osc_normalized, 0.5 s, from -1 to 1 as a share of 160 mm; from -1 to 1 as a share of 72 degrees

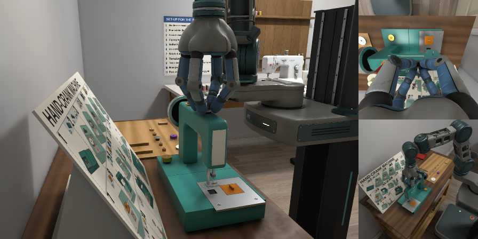R 461 308 214, 0 0 -100, 70 71 0, 19, tips 0 -19 157, 19 0 158, 0 19 157, -20 0 157. Base. Camera 657 812 324, -26 -93 -26, -96 27 0

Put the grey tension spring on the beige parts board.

[0.000, 0.000, 0.000, 0.000, 0.000, 0.000, 1.00, 0.000, 0.027, -0.001, -0.033, 0.000, -0.001, 0.000, -0.028, 0.002, 0.045, 0.000, 0.000, 0.000, 0.000, 0.000]
